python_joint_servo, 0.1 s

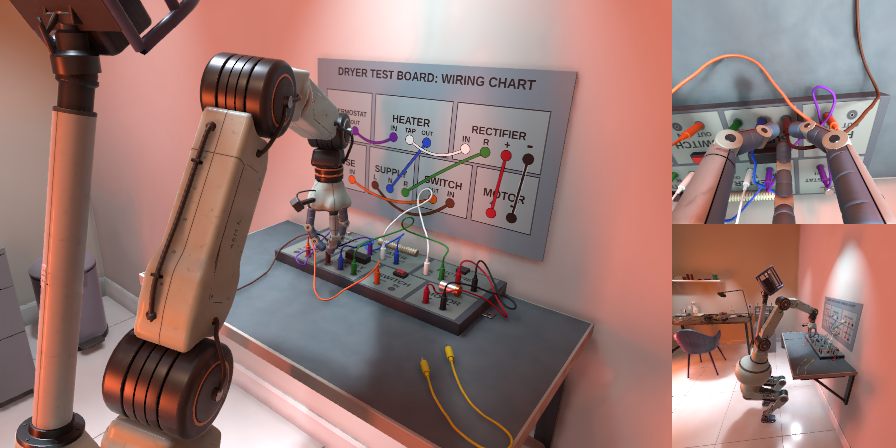R joints -22 10 90 -6 67 -32, 474 168 74, 0 -1 -100, 56 83 -1, 14, tips 0 -15 147, 13 7 147, -14 8 147. Torso joints 19. Base. Camera -260 -480 505, 71 61 -36, 65 -76 1
arm.servo_j([-0.386, 0.180, 1.572, -0.108, 1.164, -0.555])
arm.gripper.move(0.014)
arm.move_thumb(0.000, -0.015, 0.147)
arm.move_index(0.013, 0.007, 0.147)
arm.move_middle(-0.014, 0.008, 0.147)
torso.move(0.019)
base.move(0.000, 0.000, 0.000)

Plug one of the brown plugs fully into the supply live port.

arm.gripper.move(0.006)
arm.move_thumb(0.000, -0.010, 0.147)
arm.move_index(0.009, 0.005, 0.146)
arm.move_middle(-0.010, 0.006, 0.147)
